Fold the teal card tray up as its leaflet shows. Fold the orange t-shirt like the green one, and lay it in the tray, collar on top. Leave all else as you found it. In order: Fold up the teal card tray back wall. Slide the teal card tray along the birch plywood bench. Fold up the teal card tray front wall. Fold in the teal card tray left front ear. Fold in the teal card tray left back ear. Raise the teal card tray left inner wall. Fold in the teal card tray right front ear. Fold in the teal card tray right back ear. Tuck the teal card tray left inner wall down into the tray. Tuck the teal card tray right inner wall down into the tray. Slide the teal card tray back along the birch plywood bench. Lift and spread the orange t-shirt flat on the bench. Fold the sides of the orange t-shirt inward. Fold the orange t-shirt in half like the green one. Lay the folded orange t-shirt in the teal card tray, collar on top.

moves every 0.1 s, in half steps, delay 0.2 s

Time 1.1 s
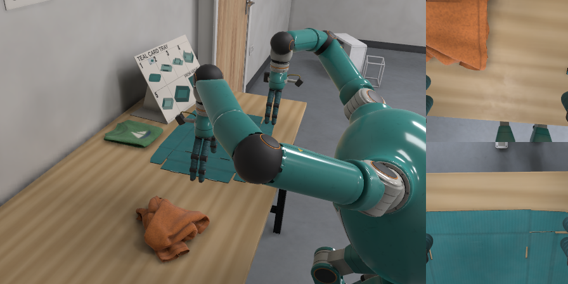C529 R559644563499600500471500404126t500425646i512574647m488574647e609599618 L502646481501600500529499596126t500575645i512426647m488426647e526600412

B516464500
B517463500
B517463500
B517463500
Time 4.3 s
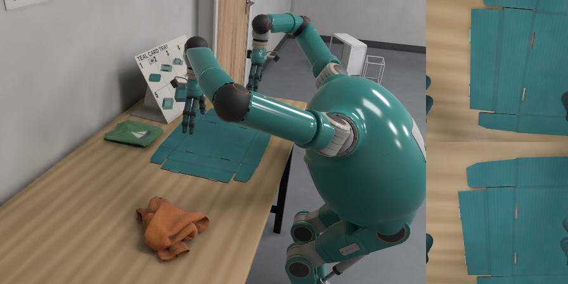C529 R550644626499600500471500404126t500425646i512574647m488574647e600599681 L493646544501600500529500596126t500575645i512426647m488426647e517600474

R503518464500470500500t500504500i500496500m500496500 L513530542500502500500
R503518462500472502500t500501499 L513530540
R505518462502472502500t500500497i500498498m500498498 L513530540
R505518464502470500500t500503500i500501500m500501500 L513530540
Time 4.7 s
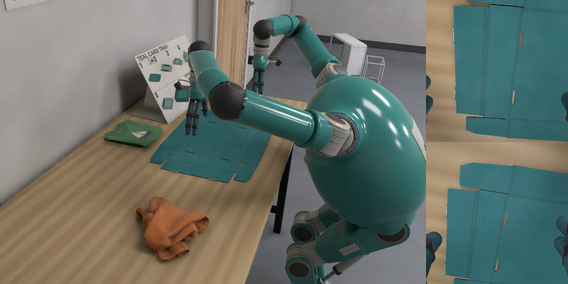C529 R551648618499600501491501400114t500435649i512566649m488566649e595599679 L496652552501600500530500595126t500575645i512426647m488426647e515601481

R505518464500470500500t500512502i500491502m500491502 L513528540
R505520464500472502500t500503499i500495499m500495499e474494482 L513528540
R505520464502472502500t500505499i500492499m500492499 L515528540
R505518462502470500500t500504498i500494498m500494498 L515530540500502500500
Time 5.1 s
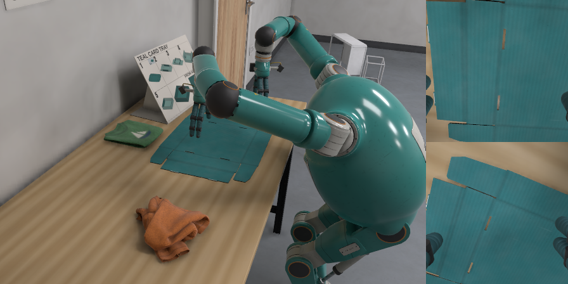C529 R552652610498600502513502401112t500437647i512566648m488566648e588599676 L499659561501600500530500595126t500575645i512426647m488426647e512603488

R503518462500470500500t500502500i500499500m500499500 L513530540e495506538
R503518464500472500500t500515501i500490501m500490501 L513530542e497504536
R505518464500472502500t500501500i500495500m500495500 L513528542
R505518464502470502500t500507499i500491499m500491499 L513528540
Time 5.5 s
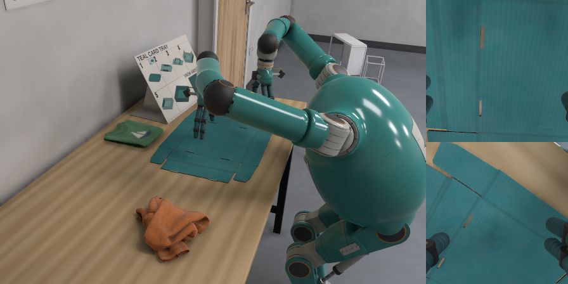C529 R553656602497600502535503406096t500443646i512556647m488556647e581598672 L502665570501600500531500595126t500575645i512426647m488426647e511605496

R505518464502470500500t500502499i500498499m500498499 L513528536
R503520462500472500500t500498499e467498471 L507522523
R503520462500472500500t500504500i500495500m500495500 L503516510
R505518464502470502500t500508496i500495500m500495500 L502512502
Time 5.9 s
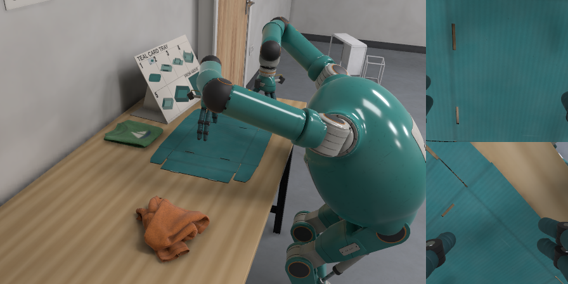C529 R554660594495600502555505416081t500450646i512549647m488549647e574599666 L505671578501600500531500595126t500575645i512426647m488426647e510608504

R504518466502470502500t500511493i500492495m500492495 L502514500
R503520474502476502500t500508493i500495496m500495496 L500512500
R502522482504480503500t500503496i500495493m500495493 L500512502
R502524488503482504500t500503495i500496493m500496493 L500512502
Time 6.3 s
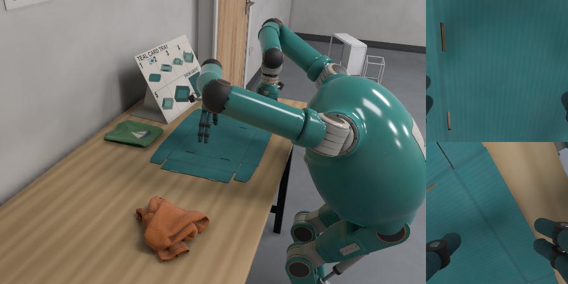C529 R555664586494600502572506430069t500457643i512544646m488544646e566599659 L505675580501600500531500595126t500575645i512426647m488426647e510609506

R502522488503482504500t500505498i500498500m500498500 L500512502
R502522488503480504500t500512498i500492500m500492500 L500512500
R502522486503480504500t500500499i500495493m500495493 L500512500
R502524486503482504500t500499497i500497493m500497493 L500512502
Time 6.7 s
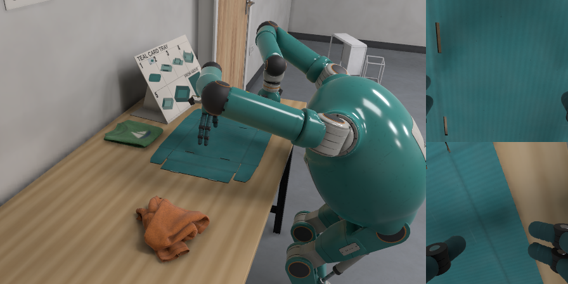C529 R555669583491599504581510442058t500462637i512538639m488538639e562601655 L505677580501600500531500595126t500575645i512426647m488426647e509610506

R502524488503482504500t500498495i500500494m500500494e487502480 L502514502
R502522488503482504500i500498496m500498496 L500514502
R504520488503480504500t500505496 L500512500
R504522488503480504500t500502498i500496498m500496498 L500510502
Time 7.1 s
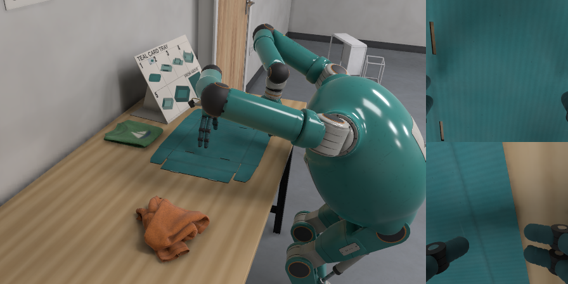C529 R555675580487599505588514454050t500465634i512533634m488533634e558602651 L505680580501600500531500595126t500575645i512426647m488426647e509612506

R502522488504482503500t500502498i500496499m500496499 L502510502
R501514492502490502500t500501500 L500508500
Rt500502500 L500504500
R500500500500500500500t500503500i500499500m500499500
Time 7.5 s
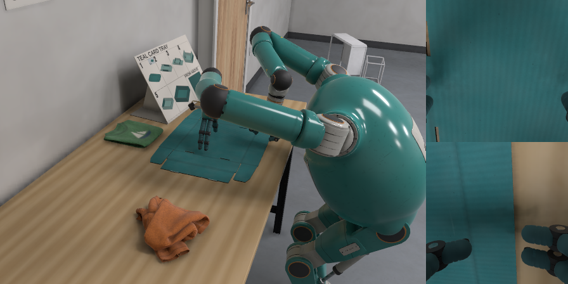C529 R556679577483598506593518468043t500469630i512529631m488529631e554604646 L506683581501600500531500595126t500575645i512426647m488426647e509613507

Rt500506498i500498499m500498499
Rt500502500i500499500m500499500
Rt500504499i500496499m500496499
Rt500499501i500500501m500500501
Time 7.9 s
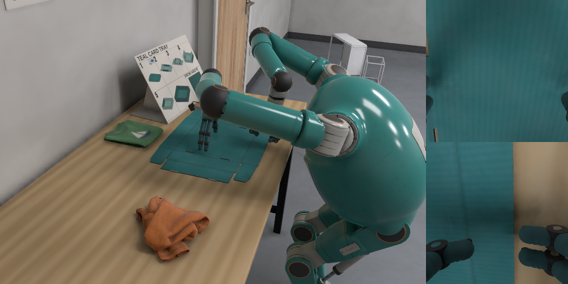C529 R556680577483598506593518469038t500472629i512527630m488527630e554605646 L506683581501600500531500595126t500575645i512426647m488426647e508613507

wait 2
R500506502500500498500i500501500m500501500 L500502500
R500514502499500496500 L500506500
R500518500499500496500 L500508500
R502516500499500494500 L500508500
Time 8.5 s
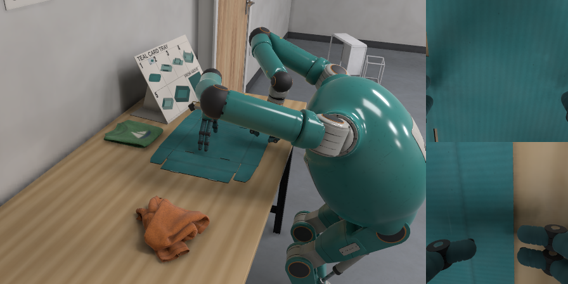C529 R556680577483598506594518469036t500473630i512526631m488526631e554605646 L506683581501600500531500595126t500575645i512426647m488426647e508614507

R502516498497500494500 L500508500
R500516500497500496500 L500508500
R500516500499500496500 L500508500
R500516500499500496500 L500506500
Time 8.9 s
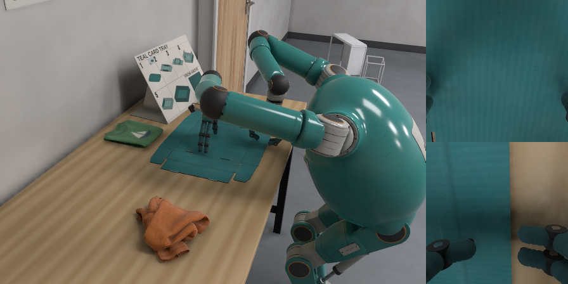C529 R556684577487599504594513469036t500472630i512526631m488526631e553609647 L506685581501600500531500595126t500575645i512426647m488426647e508614507

R502518500499500494500 L500504500
R502516500499500494500
hold
R500502500
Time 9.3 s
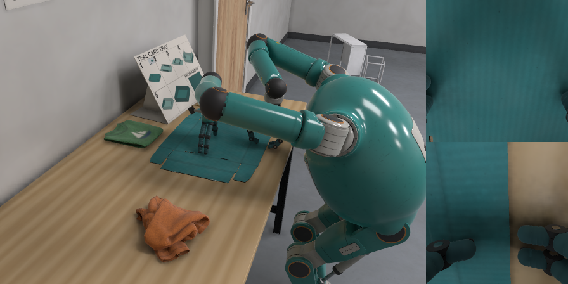C529 R556688577491600503595509469036t500472630i512526631m488526631e553612648 L506686581501600500531500595126t500575645i512426647m488426647e508615507

hold
hold
R498502500 L500502500
hold
R498504500 L500504500
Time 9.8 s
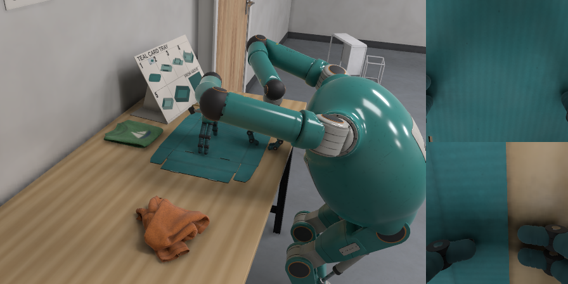C529 R556689577492600503595508469036t500472630i512526631m488526631e552613648 L506686581501600500531500595126t500575645i512426647m488426647e508615507

R498504502 L500504500
R498504502
R498504500
R498502500
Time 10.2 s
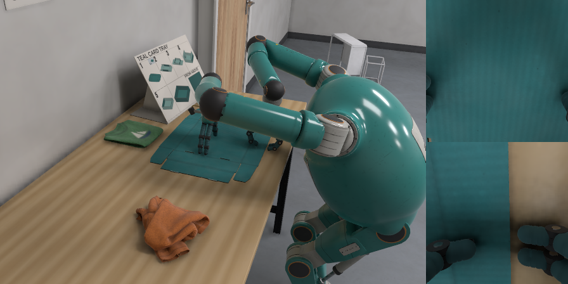C529 R556690577492600503595508469036t500472630i512526631m488526631e552614648 L506687581501600500531500595126t500575645i512426647m488426647e508615507

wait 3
R500502500 L500502500
L500504500
R498504502 L500506500
hold
R498504502m500501501 L500506500500502500500
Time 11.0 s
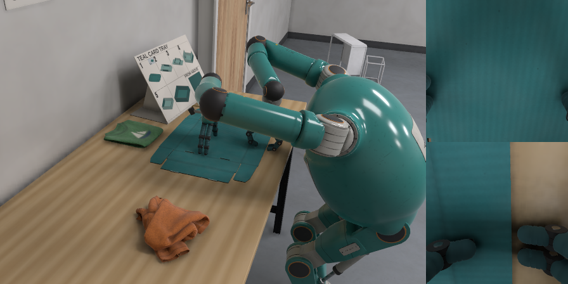C529 R556690577492600503595508469036t500472630i512526630m488526630e552614648 L506687581501600500531500595126t500575645i512426647m488426647e508616507

hold
Ri500501501
hold
hold
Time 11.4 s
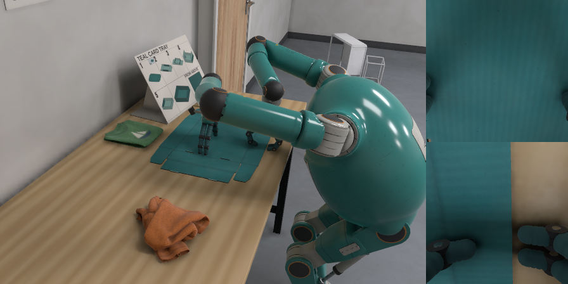C529 R556690577493600502595508469037t500472630i512526630m488526630e552614649 L506687581501600500532500595126t500575645i512426646m488426646e508616507

R496504501
R494504503
R492504503m500501502
R492504503 Li500501501m500501501
R492502503i500500501 Lt500499501
R492504503
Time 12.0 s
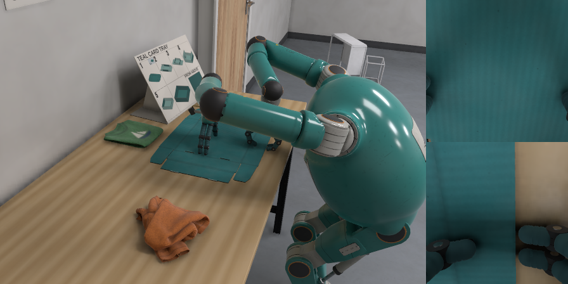C529 R555690577493600502595508469037t500472630i512527630m488527630e552614649 L506687581501600500531500595126t500575645i512426646m488426646e508616507

R494504503m500500501
R494504503m500499501 Lt500499500
R492504503 Li500502500m500501500
R492504503
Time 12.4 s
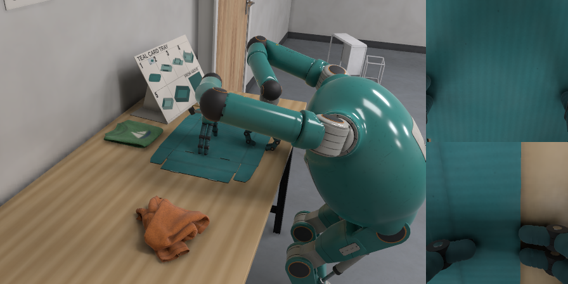C529 R554690578493600502595508469038t500472630i512527631m488527631e553614650 L506687581501600500532500595126t500575646i512426647m488426647e508616507

R492504503i500498500
Rm500498501
Ri500497500m500497501
Lm500502500
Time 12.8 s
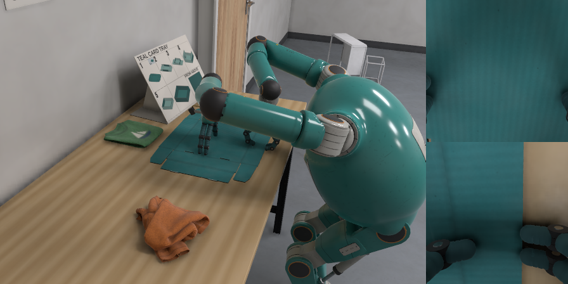C529 R553690578493600502595507469039t500472630i512528631m488528631e553614650 L506687581500600500532500595126t500575645i512426646m488426647e508616507

Ri500496500
R494502503m500496500
R494498503i500496499
R494498501
R496496501m500496499
R496494501i500496499 Lm500501501
R496492499 Li500501501
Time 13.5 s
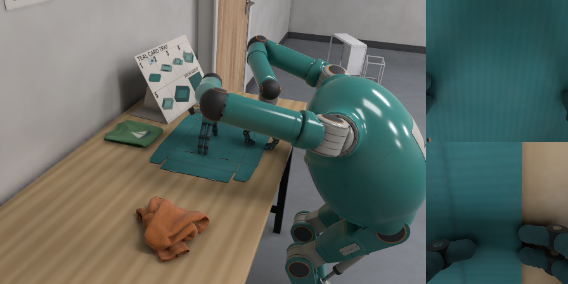C529 R553689578493600502595508469038t500472630i512527631m488527632e553614650 L505687581500600500532500595126t500575645i512426646m488426646e508616507

R494492499i500496498
R494492499m500496498 Lm500501501
R496490501i500498499
R498490500i500502501m500499499
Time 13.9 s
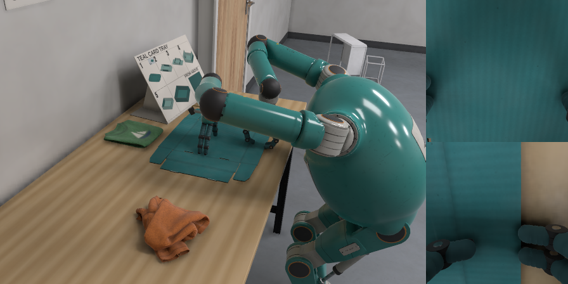C529 R553688578493600503595508469037t500472630i512526631m488527632e553613650 L505687581500600500532500595126t500575645i512426647m488426647e508616507

R498492500m500502500 Li500501500
R498494500
R498496502
Ri500501500
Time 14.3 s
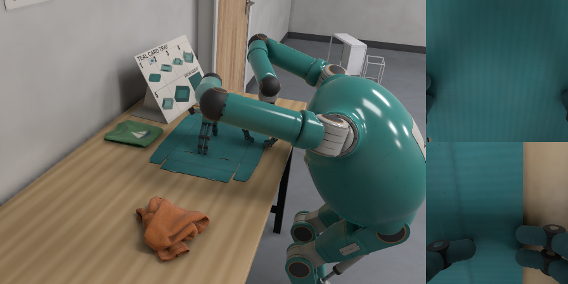C529 R552686578492600503595508469035t500472630i512525631m488524630e554612651 L505687581500600500532500595126t500575645i512426647m488426647e508616507

R500500500
Lm500501500
Lm500500499
R504504499501500504500
R508506497503500508500e495488489 L502508498
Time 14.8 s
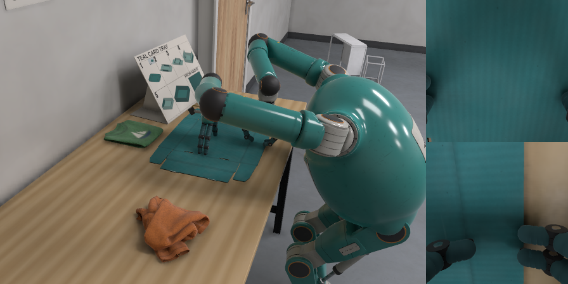C529 R552686578492600503595508469036t500472630i512526631m488526630e554612651 L505687581500600500532500595126t500575645i512426646m488426647e508616507

R508508497503500510500 Lm500500501
R508508497503500510500 L502510498
R508508497503500510500 L502512498
R508508497503500510500
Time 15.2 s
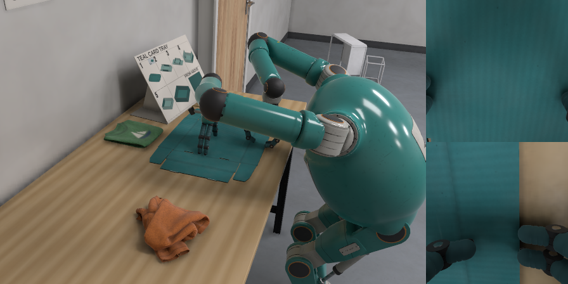C529 R553687578486599504594514469036t500472630i512526631m488526630e553611648 L505687581500600500532500595126t500575645i512426646m488426646e508616507

R504508499 L502514498
R500506500 Lm500501500
R498506500 Li500502501m500502500
R498506500
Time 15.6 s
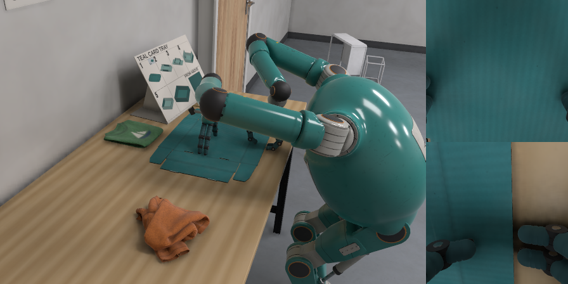C529 R555689577481598506593520469036t500472630i512526631m488526630e551611645 L505687581500600500532500595126t500575645i512425646m488425647e508616507

R498504502
R496504503 Lm500502501
R494504503m500501501
R494502503502500500500
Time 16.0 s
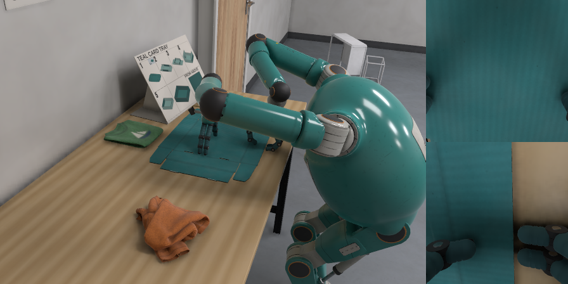C529 R554689577481598506593520469036t500472630i512526630m488526630e551611645 L505687581500600500532500595126t500575645i512425646m488425646e508616507

R494502503
R492504503m500501501 Li500503502m500503502
R492504503
R494504503
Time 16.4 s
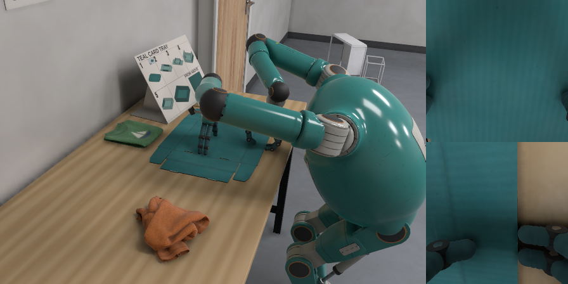C529 R553689578481598506593520470037t500472630i512526630m488526630e551611645 L505687581500600500532500595126t500575645i512425646m488425646e508616507

R492504503
R492504503 Li500503501m500503501
R492504503 L502516498500500498500
Lm500503501
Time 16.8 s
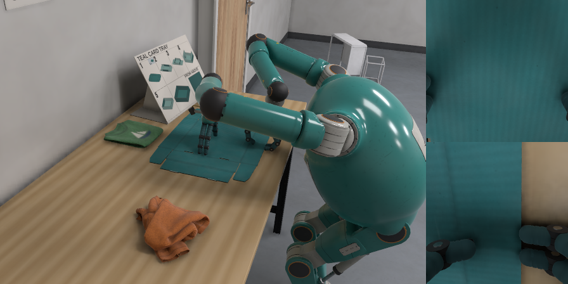C529 R553689578481598506593520470038t500472630i512528631m488528630e552611646 L506687581500600500532500595126t500575645i512426647m488425647e508616507

Rm500498501 Li500503501
Ri500498501 Lm500504501
Ri500497500
R494504503m500497501 Li500504501
Lt500498501
R494502503i500496500m500496501
hold
R494502503
R494500503i500495499m500495500
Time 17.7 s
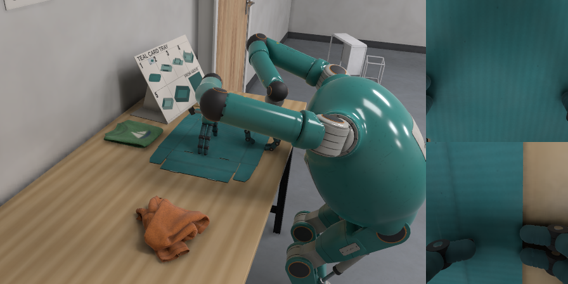C529 R553689578481598506593520470039t500472630i512528631m488528631e552611646 L505687581500600500532500595126t500575645i512426646m488426646e508616507

Rm500495499
R492500503
Ri500495498
R492498503i500494498m500494498 Lm500504502
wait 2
R492498501i500494497m500494497
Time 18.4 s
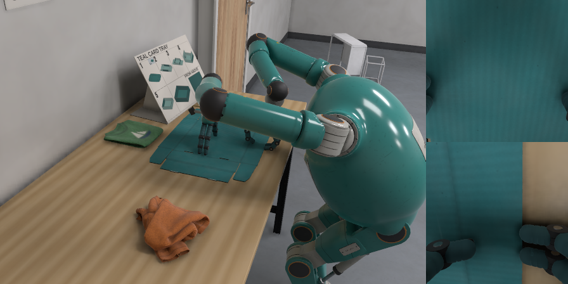C529 R553689578481598506593520470038t500472630i512528632m488528632e552611646 L505687581500600500531500595126t500575645i512426646m488426646e508616507

Rm500493497
Ri500493497
Rm500493497
hold
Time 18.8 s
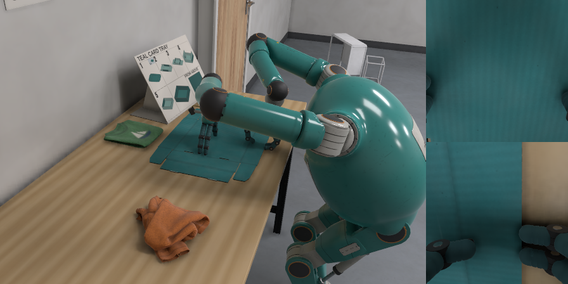C529 R553688578481598506593520470038t500472630i512527631m488528631e552611646 L505687581500600500531500595126t500575645i512426646m488426647e508616507

R492498501
R492496501i500493497m500493497 Lt500497502m500505502
R490494503
hold
R492496501
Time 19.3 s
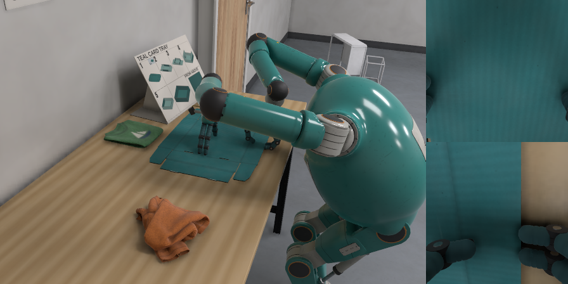C529 R553688578481598506593520470037t500472630i512527630m488527631e552611646 L505687581500600500531500595126t500575646i512426646m488426647e508616507

R492496501
R492494501i500494498
Lt500498500
R492496501
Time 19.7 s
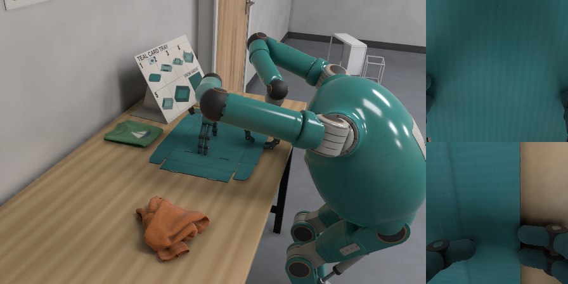C529 R552688578481598507593520470037t500472630i512526630m488527630e552610647 L505687581500600501531499595126t500575646i512426647m488426647e508616507

R492494501 Lm500505501
hold
R492494501 Lt500497501
hold
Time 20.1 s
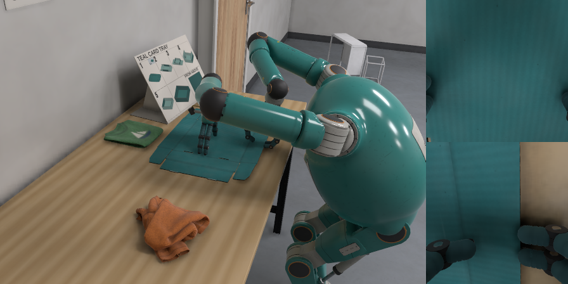C529 R552687578481598506593520470037t500472630i512526630m488526630e552610647 L505687581500600500531500595126t500576645i512426647m488426646e508616507

Ri500501501m500497500 Li500503501
Ri500504502m500503502
Ri500505502m500505502 Lm500505502
R500500502 Li500503502
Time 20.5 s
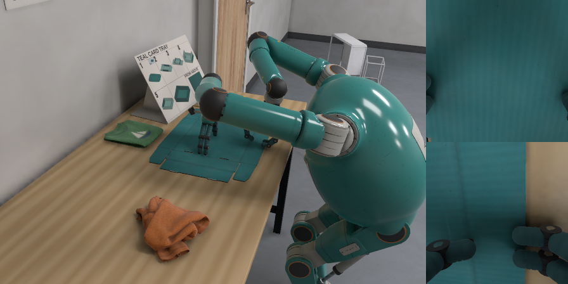C529 R551686578481598507593520470032t500472630i512522629m488522629e553609647 L505687581500600500531500595126t500576645i512426646m488426646e508616507

R502490512501490496500 Lm500505503
R505478525499480492500 L504514497t500496502
R504472531499478492500
R504472533501478492500
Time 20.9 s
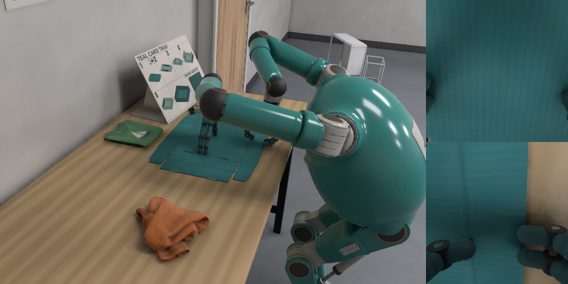C529 R552685580482598506595519474036t500472630i512526630m488526630e554609649 L505687581500600500531500595126t500575645i512426647m488426646e508616507

R506474531501478490500
R506476531501476490500
R509486538501470494500e541494544
R511494542500466498500 Li500502501
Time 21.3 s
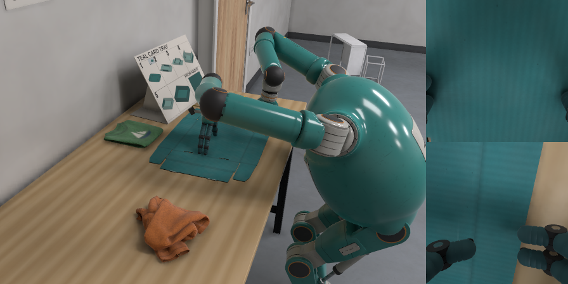C529 R553679587488599503599512491036t500472630i512526630m488526630e561607659 L505687581500600500531500595126t500575646i512426647m488426647e508616507

R510500534500472498500
R505502521500482498500 Li500502500
R504502513500486498500e501552522 Lm500505501
R504500515500486500500e489604523
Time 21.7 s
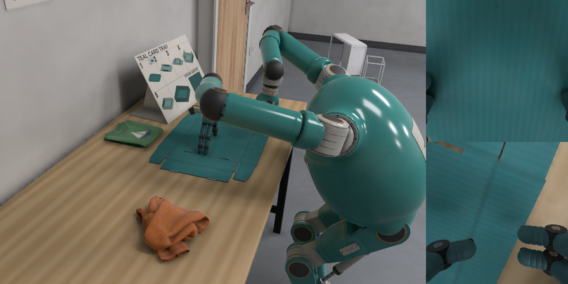C529 R555677595489599501599511512036t500472630i512526630m488526630e570607668 L505687581500600500531500595126t500575646i512426647m488426647e508616507

R502502514502486500500e476644513
R502502514502486500500e473668492
R501500520500484500500e485680480
R501500520500488500500e496626481
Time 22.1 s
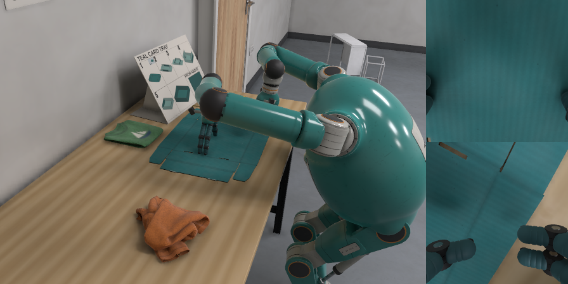C529 R556677598489599500597510523036t500472630i512526630m488526630e568626672 L505687581500600500531500595126t500575646i512426646m488426646e508616507

R500502512e500552488
hold
R498500498500500500500
Li500502501m500504502
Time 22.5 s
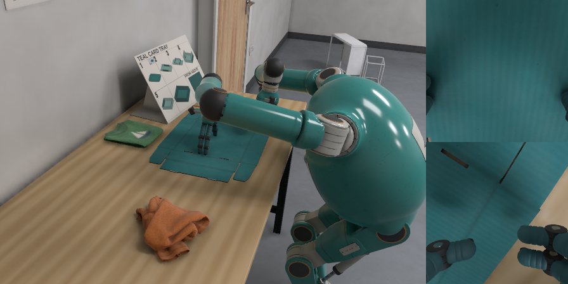C529 R557677601490599498595510529036t500472630i512526630m488526630e567652669 L505687581500600500531500595126t500575646i512426646m488426646e508616507

hold
R497500506500506498500
R487500520500518498500e521476525
R477498533498530498500e535462539 Lm500505502
R473496539498534498500e541458544
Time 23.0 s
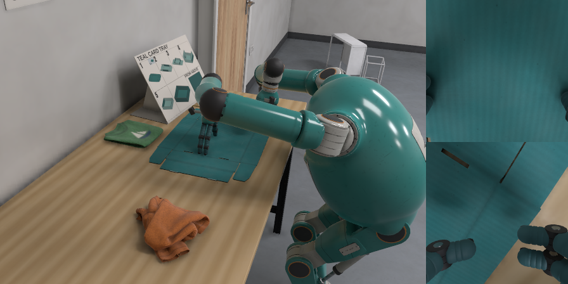C529 R556677601490600499596510527036t500472630i512526630m488526630e567652669 L505687581500600500531500595126t500575646i512426646m488426646e508616507

R475498539499536496500e538458535
R475498537499536496500e536460531 Li500502502
R475496537498534498500e535460525 Lm500505503
R473496539500534498500e533462525
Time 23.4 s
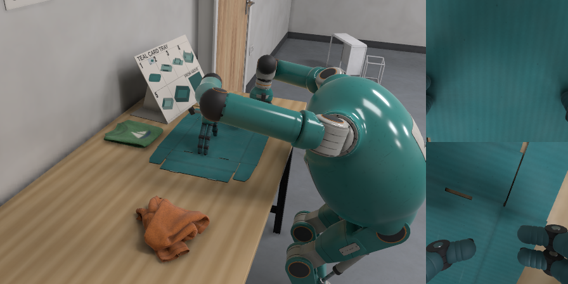C529 R551677609492600500600508503036t500472630i512526630m488526630e575643677 L505687581500600500531500595126t500575646i512426646m488426646e508616507

R473498539498536498500e528470516
R473498537498534498500e524478513 Lt500497501m500505502
R475496537498534498500e521488511 Li500502500
R475496537501534496500 Lm500505501
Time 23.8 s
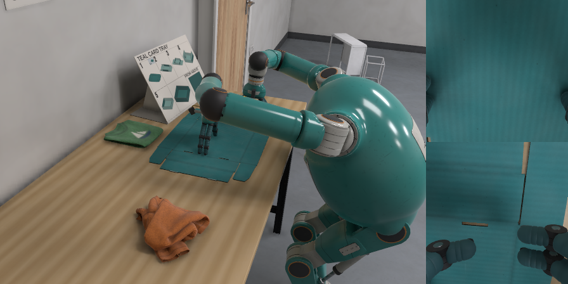C529 R546676618495600501597505477036t500472630i512526630m488526630e582636682 L505687581500600500531500595126t500575646i512426647m488426647e508616507

R475498539501534496500 Lt500497501
R473498539498534498500 Li500502500
R473498539498536498500
R473496537500536498500
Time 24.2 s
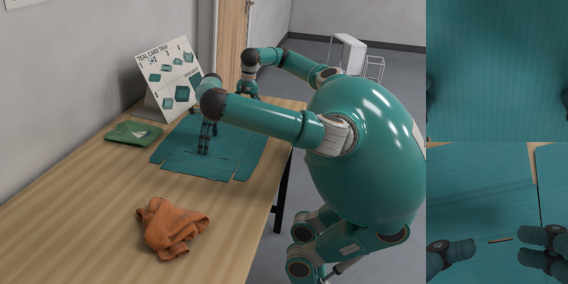C529 R540675626498600501588502453036t500472630i512526630m488526630e586634684 L505687581500600500531500595126t500575645i512426647m488426647e508616507

R471498535500534498500
R465502534498534498500
R460504531498536500500
R458506529498536500500
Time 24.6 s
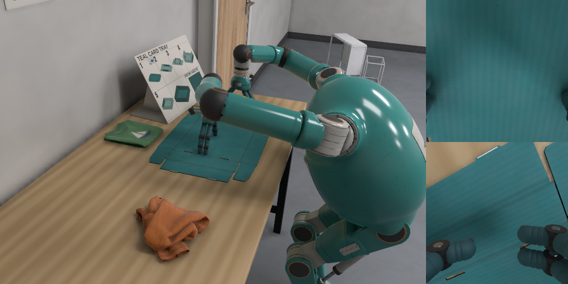C529 R534675634500600500573500431036t500472630i512526630m488526630e587634685 L505687581500600500531500595126t500575645i512426646m488426647e508616507

R458504529498536500500
R458504529498536502500 Li500502501
R458504529498536502500
R458506529498536500500
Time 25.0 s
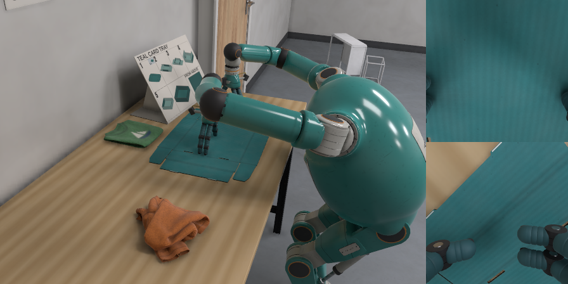C529 R526676641501600498551497414036t500472630i512526630m488526630e585635684 L505687581500600500531500595126t500575645i512426646m488426647e508616507

R456506528500536500500
R456504528500534502500
R458504529498534502500e487496492
R458506529498536500500
